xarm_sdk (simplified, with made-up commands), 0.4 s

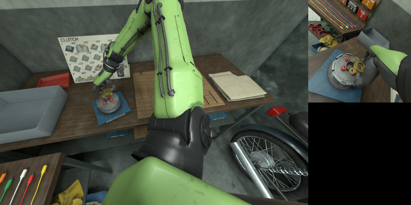R 494 -329 105, 0 6 -100, 65 76 4, 24, tips 16 20 107, 16 73 108, 6 45 63, -10 42 56. Base. Head -66 52. Camera 80 -68 535, 25 -56 -79, -91 -41 0
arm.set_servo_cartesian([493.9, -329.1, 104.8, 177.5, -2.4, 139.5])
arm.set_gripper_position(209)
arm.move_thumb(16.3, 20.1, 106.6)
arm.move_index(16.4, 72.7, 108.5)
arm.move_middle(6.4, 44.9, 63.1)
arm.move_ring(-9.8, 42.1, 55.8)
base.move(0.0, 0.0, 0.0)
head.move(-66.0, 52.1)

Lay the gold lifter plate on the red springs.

arm.set_servo_cartesian([482.7, -304.3, 95.2, 178.2, -0.8, 141.5])
arm.set_gripper_position(76)
arm.move_thumb(16.5, 24.8, 104.9)
arm.move_index(17.0, 66.7, 106.5)
arm.move_middle(6.4, 44.4, 63.5)
arm.move_ring(-9.8, 41.7, 56.5)
